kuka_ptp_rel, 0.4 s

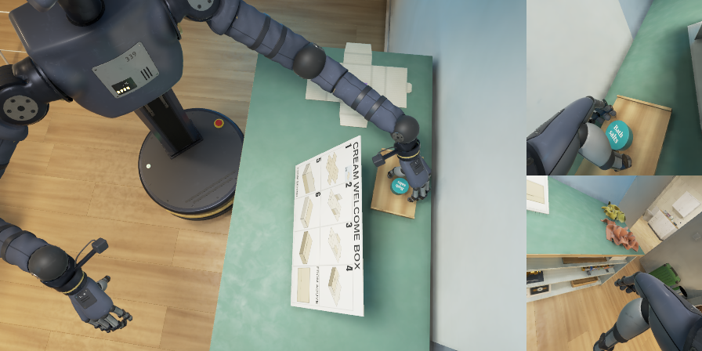R joints 20 62 -22 117 46 -71 36, 508 -339 148, 0 0 -100, 100 0 0, 96, tips 15 -12 123, 21 106 124, 4 106 125, -13 107 122, -28 104 102. L joints 44 37 -16 44 51 -52 -14, 669 494 28, 1 -9 -100, -100 -9 0, 74, tips 15 -2 125, 21 -91 125, 4 -91 126, -13 -92 122, -27 -92 108. Torso joints 691. Base. Camera 715 38 1121, -27 11 -96, 54 84 -5

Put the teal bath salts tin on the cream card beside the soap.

L: GRIP(40.9)
L: SET_thumb({thumb_x 0.1, thumb_y -16.4, thumb_z -0.1})
L: SET_index({index_x 0.0, index_y 16.8, index_z 0.1})
L: SET_middle({middle_x 0.0, middle_y 16.9, middle_z -0.2})
L: SET_ring({ring_x 0.0, ring_y 16.5, ring_z 0.0})
L: SET_little({little_x -0.6, little_y 15.4, little_z 0.5})
